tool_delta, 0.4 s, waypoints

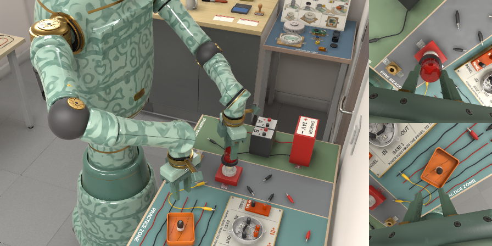R -7 918 867, 3 100 2, -71 3 -70, 33. L 149 931 1058, 0 100 1, 29 1 -96, 40. Base. Camera 1046, 0 61 79, 100 0 0

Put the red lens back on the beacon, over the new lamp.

R500500501500500500500 L501500524499500500495 B500500500
